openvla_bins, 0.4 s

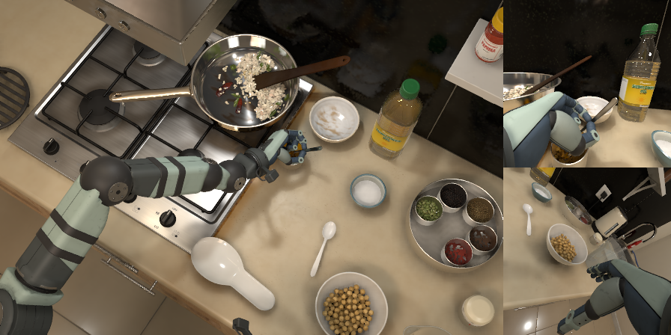R 90 366 1210, 1 39 92, 98 -21 7, 81, tips 13 -10 103, 18 89 104, 3 90 105, -11 90 102. L 123 -39 1446, 86 21 47, -13 97 -21, 0, tips 14 -31 91, 16 -44 91, 5 -37 57, -9 -35 50. Camera 1388, -2 -39 -92

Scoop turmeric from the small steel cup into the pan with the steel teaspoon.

128 128 128 128 128 128 255 128 128 128 128 128 128 128 128 128 128 128 128 131 128 132 126 106 134 0 128 128 128 128 128 128 128 128 128 128 128 128
